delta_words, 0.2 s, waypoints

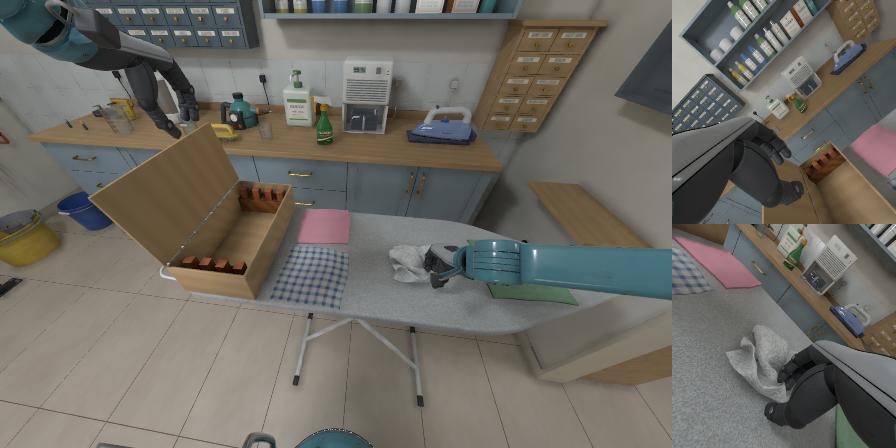R 248 488 328, 0 100 0, 2 0 100, 31, tips 15 24 124, 22 70 125, 4 70 125. L -256 129 389, 3 98 20, -9 20 -98, 36, tips 15 -21 124, 21 -72 126, 4 -72 125. Base. Head 6 43. Camera 1396, 0 68 73, 100 0 0

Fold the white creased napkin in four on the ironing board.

R up 11 near 2 open 4t500498500i500502500m500502500 L right 0 open 1t501499500i500500500m500500500
